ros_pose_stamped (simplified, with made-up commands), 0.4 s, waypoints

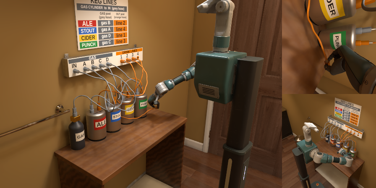R 582 -165 94, 4 -56 -83, 96 25 -12, 5, tips 16 33 124, 15 61 125, 7 45 62, -10 43 55, -22 42 50. Base. Camera -442 1031 727, 67 -67 -32, -71 -71 1
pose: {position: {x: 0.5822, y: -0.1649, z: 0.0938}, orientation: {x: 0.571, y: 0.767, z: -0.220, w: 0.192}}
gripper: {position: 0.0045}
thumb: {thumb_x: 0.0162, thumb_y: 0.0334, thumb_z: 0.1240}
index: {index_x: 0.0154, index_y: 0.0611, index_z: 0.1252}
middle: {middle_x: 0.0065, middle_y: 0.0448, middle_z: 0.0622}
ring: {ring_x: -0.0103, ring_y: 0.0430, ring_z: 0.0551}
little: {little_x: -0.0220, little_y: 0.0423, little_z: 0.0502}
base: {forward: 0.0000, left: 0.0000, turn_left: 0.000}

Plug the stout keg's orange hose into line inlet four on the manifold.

pose: {position: {x: 0.5758, y: -0.1629, z: 0.1491}, orientation: {x: 0.542, y: 0.820, z: -0.079, w: 0.166}}
gripper: {position: 0.0000}
thumb: {thumb_x: 0.0193, thumb_y: 0.0663, thumb_z: 0.1082}
index: {index_x: 0.0216, index_y: 0.0291, index_z: 0.1092}
middle: {middle_x: 0.0065, middle_y: 0.0447, middle_z: 0.0618}
ring: {ring_x: -0.0106, ring_y: 0.0434, ring_z: 0.0550}
little: {little_x: -0.0214, little_y: 0.0414, little_z: 0.0510}
